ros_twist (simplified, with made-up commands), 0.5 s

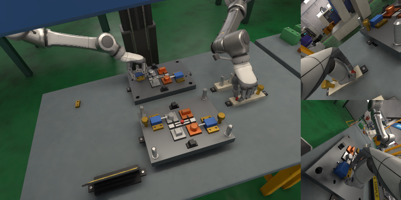R 379 -93 58, 27 4 -96, 0 100 4, 21, tips 14 23 134, 16 72 135, 7 48 67, -11 47 60. L 648 275 34, 4 0 -100, -100 0 -4, 2, tips 16 -37 134, 17 -64 135, 7 -47 80, -11 -43 71. Base. Camera 1077 -161 643, -67 9 -74, 26 96 -11

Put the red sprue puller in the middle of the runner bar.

right_twist: {linear: {x: 0.000, y: 0.000, z: -0.026}, angular: {x: 0.00, y: 0.00, z: 0.00}}
right_gripper: {position: 0.006}
right_thumb: {thumb_x: 0.000, thumb_y: 0.000, thumb_z: 0.000}
right_index: {index_x: 0.000, index_y: 0.000, index_z: 0.000}
right_middle: {middle_x: 0.000, middle_y: 0.000, middle_z: 0.000}
right_ring: {ring_x: 0.000, ring_y: 0.000, ring_z: 0.000}
left_twist: {linear: {x: 0.000, y: -0.001, z: -0.003}, angular: {x: 0.00, y: 0.00, z: 0.00}}
left_gripper: {position: 0.000}
left_thumb: {thumb_x: 0.007, thumb_y: -0.064, thumb_z: -0.026}
left_index: {index_x: 0.012, index_y: 0.061, index_z: -0.027}
left_middle: {middle_x: 0.000, middle_y: 0.000, middle_z: -0.010}
left_ring: {ring_x: 0.000, ring_y: 0.000, ring_z: -0.008}
cmd_vel: {linear: {x: 0.000, y: 0.000}, angular: {z: 0.000}}
